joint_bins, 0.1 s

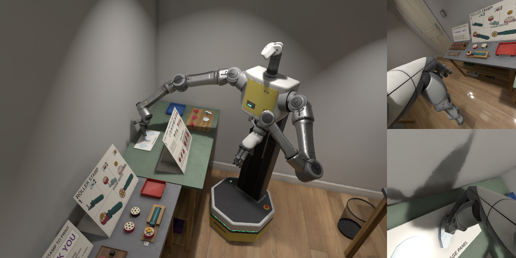R joints 45 65 -82 41 -97 61 -77, 529 -670 29, 2 23 -97, -35 -91 -23, 0, tips 18 43 122, 19 57 124, 7 47 78, -11 43 69. L joints 41 46 -28 144 43 -116 68, 524 205 395, 0 0 -100, -100 0 0, 104, tips 9 10 133, 25 -112 135, 6 -113 135, -11 -113 131. Torso joints 832. Base. Camera 1472 721 1273, -60 -56 -57, -72 69 8

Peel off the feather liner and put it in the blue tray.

127 126 128 125 128 127 126 1 128 128 128 128 128 128 128 128 128 128 128 128 128 128 128 128 128 128 128 255 128 128 128 128 128 128 128 128 128 128 128 128 128 128 128 128
